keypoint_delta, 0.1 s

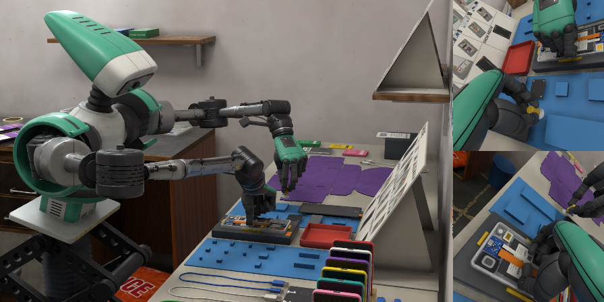R 57 593 1539, 1 100 2, 29 -2 96, 6, tips 17 32 106, 18 63 108, 6 43 74, -10 40 66, -22 39 59. L 151 540 1676, 0 100 0, -31 0 95, 4, tips 15 -36 125, 24 -55 126, 6 -56 126, -10 -43 56, -22 -42 51. Base. Camera 614, 0 25 97, 100 2 0

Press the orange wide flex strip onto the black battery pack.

R500503499499501496501501504t501497504i500500500m500500500r500500500l500500500 L500500500502500496499500504t502489497i498507498m500505498r500500500l500500500 B500500500
